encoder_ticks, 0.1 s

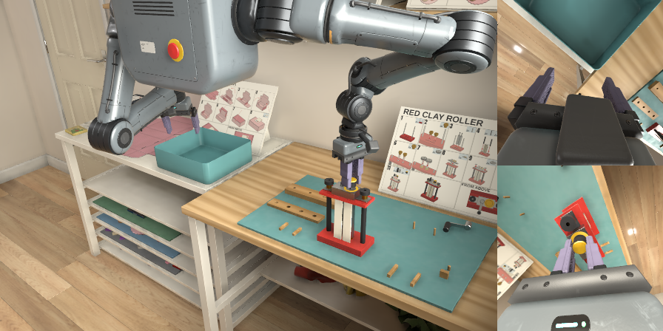R joints 69 68 -108 133 -66 -31 78, 252 -289 213, 1 1 -100, -95 33 0, 25. L joints -31 -3 13 137 42 -91 -25, 255 382 226, 23 12 -97, 49 -87 2, 94. Torso joints 684. Base. Camera -712 -811 783, 66 61 -43, 65 -76 -7
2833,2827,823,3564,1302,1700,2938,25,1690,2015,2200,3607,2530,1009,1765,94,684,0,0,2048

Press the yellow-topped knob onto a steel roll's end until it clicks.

2826,2824,822,3556,1313,1695,2928,0,1690,2015,2200,3607,2530,1009,1765,94,684,0,0,2048
